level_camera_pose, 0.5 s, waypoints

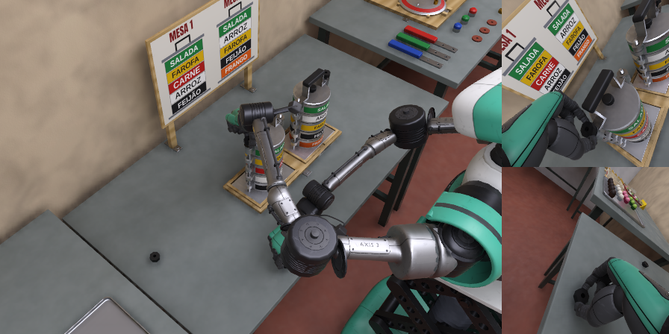R 100 1183 665, 0 100 -1, -78 0 -62, 10, tips 15 29 124, 15 64 125, 7 44 66, -10 40 58, -21 40 53. L -2 958 905, 0 100 0, 30 0 -95, 11, tips 16 -28 125, 15 -64 125, 6 -45 63, -10 -43 56, -22 -41 51. Base. Camera 1201, 0 76 65, 100 0 0
R525796416500600499422500438010t500500500i500500500m500500500r500500500l500500500 L499739476500600500530500405011t500500500i500500500m500500500r500500500l500500500 B500500500

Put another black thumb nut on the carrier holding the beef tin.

R525791417500600499422500438000t501516496i502484495m500501497r500501499l500500499 L499739476500600500529500404009t501500500i499500500l501500501
